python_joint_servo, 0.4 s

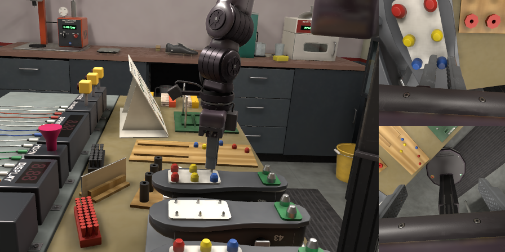R joints 148 11 -101 98 -84 56 174, 376 23 589, 0 0 -100, 0 -100 0, 110. L joints -17 120 -73 101 3 17 123, 137 635 165, 0 0 -100, 40 -92 0, 15. Torso joints 937. Base. Camera -238 1269 487, 54 -78 -32, -81 -58 5
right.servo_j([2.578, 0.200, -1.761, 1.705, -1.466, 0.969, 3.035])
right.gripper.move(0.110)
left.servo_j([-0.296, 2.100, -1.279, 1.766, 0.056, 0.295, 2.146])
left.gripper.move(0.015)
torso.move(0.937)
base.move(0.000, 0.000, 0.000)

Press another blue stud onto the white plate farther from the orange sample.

right.servo_j([2.579, 0.198, -1.761, 1.704, -1.467, 0.970, 3.036])
left.servo_j([-0.298, 2.092, -1.276, 1.761, 0.054, 0.291, 2.144])
left.gripper.move(0.000)
